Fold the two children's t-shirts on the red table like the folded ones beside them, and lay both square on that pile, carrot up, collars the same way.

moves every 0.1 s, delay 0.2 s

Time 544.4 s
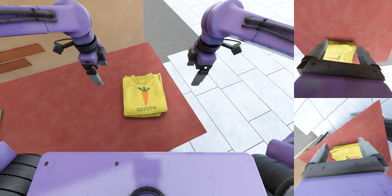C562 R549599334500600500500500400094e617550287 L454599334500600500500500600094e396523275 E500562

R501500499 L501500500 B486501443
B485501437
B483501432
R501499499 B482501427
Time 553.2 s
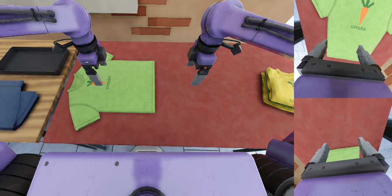C562 R548599334500600501500501400094e618549285 L454599334500600500500500600094e397523276 E500562

hold
hold
hold
R492503508500500500492 L489503509500500500492
R483506517 L479506519
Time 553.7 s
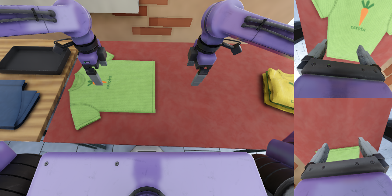C562 R549599334500600501500501400094e617549286 L454599334500600500500500600094e397523276 E500562

R475510526500500500492 L469510529500500500492
R470512530 L463513533500501500492
R469514532500501500492 L461515535500501500492
R468515533e466507530 L460516536500501500492
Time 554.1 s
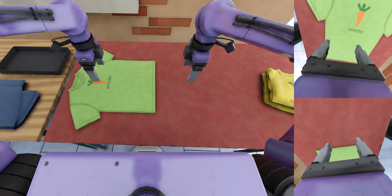C562 R544601339500600500500500400078e613549290 L448600339500600500500500600081e395525277 E500562

R468518534500501500492 L460518537500501500492
R468520535 L459520538500501500492e496522516
R468522535501501500492 L460522538500501500492e498523517
R469523534 L461524537501501500492
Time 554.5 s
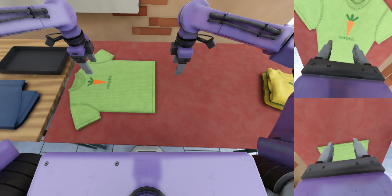C562 R534606349500600500499500400062e602550300 L435606351500600500501500600065e393531281 E500562

R472525532501501501494 L465525534501501500492
R475526531 L468526532501501500494
R478528529 L472527529
R480528527 L475528528
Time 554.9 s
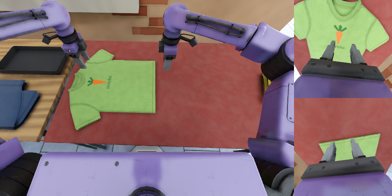C562 R524613360501600500498500400048e589554308 L422613363501600500502500600049e393538287 E500562

R482530524 L477529525
R484530522e470521509 L479530523
R486531520e472522507 L482530520
R488530518e473523506 L485530518
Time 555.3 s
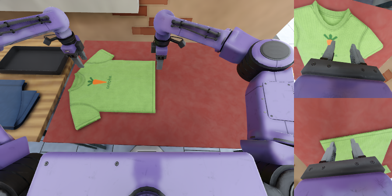C562 R516622370500600500498500400048e577560312 L413623372501600499503501600048e396545293 E500562

R490529516 L488529516
R492528514 L490528514
R494526511 L492526511
R496523509 L494523508
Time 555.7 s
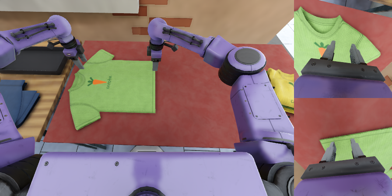C562 R512633376500600500498500400048e568567314 L407633378501600500503500600048e399553299 E500562

R497515506 L496515505
R499508503
hold
hold
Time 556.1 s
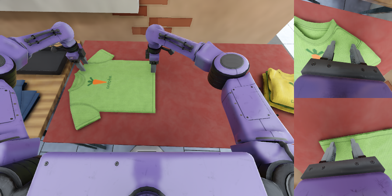C562 R510641379500600500498500400048e562572314 L405641382501600500503500600048e402559302 E500562

hold
L500500500
R499503500 L499503500
R498508500500501499500 L496509500500499501500
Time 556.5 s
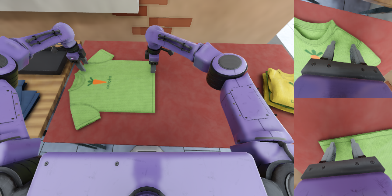C562 R510641380500600500498500400048e561572314 L404641382500600500503500600048e402559302 E500562

R497512499 L495513500
R498514500 L496515500
R499513500 L499513500
R500511500 L500510500
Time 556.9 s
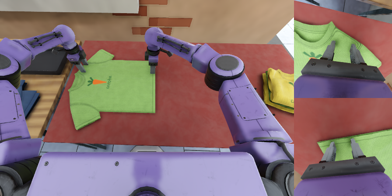C562 R509644380501600500497500400048e560573314 L403644382500600500502500600048e402560303 E500562

R500508500 L500508500
R500507500 L500507500
R500505500 L500506500
L500505500
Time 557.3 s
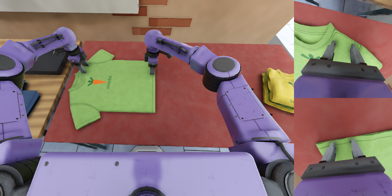C562 R509646380500600501497501400048e559575315 L403646383500600501502499600048e403562304 E500562

hold
hold
hold
R500505500499500500493 L500505500500500500493
R500504500
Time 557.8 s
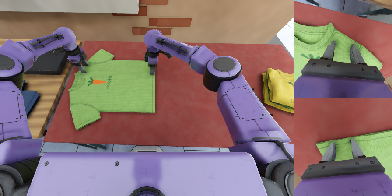C562 R509646380500600501497501400048e559575315 L403646383500600500502500600048e403562304 E500562

hold
R500504501500499500493 L500504501499500500493
hold
R500504501500500500493 L500504501499500500493
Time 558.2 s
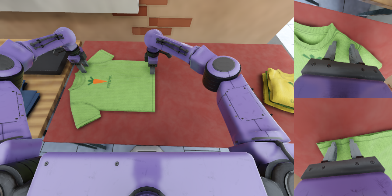C562 R509646380500600500497500400034e559575315 L403646382500600501502499600034e403562304 E500562

L500504501500500500500
R500504501500500500493 L500505500500500500493
hold
R500504501499500500493 L500504500500500500493
